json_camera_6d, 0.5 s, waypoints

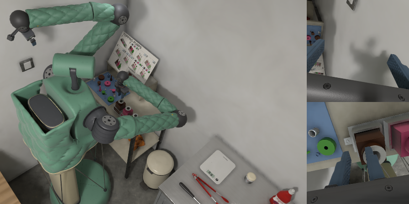R -251 -48 2049, -15 63 76, 68 62 -39, 26. L -685 -364 1431, -31 9 95, -60 -79 -11, 110. Base. Camera 1713, 15 -63 -76
{"right": {"position": [-0.251, -0.048, 2.049], "rotation": [0.717, -0.460, 0.524, 0.681, 0.623, -0.385], "gripper": 0.026}, "left": {"position": [-0.685, -0.364, 1.431], "rotation": [-0.740, 0.602, -0.299, -0.598, -0.793, -0.115], "gripper": 0.110}, "base": [0.000, 0.000, 0.000]}

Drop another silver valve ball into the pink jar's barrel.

{"right": {"position": [-0.328, -0.132, 2.103], "rotation": [0.717, -0.463, 0.521, 0.681, 0.624, -0.383], "gripper": 0.026}, "left": {"position": [-0.687, -0.365, 1.433], "rotation": [-0.740, 0.602, -0.299, -0.599, -0.793, -0.114], "gripper": 0.110}, "base": [0.000, 0.000, 0.000]}
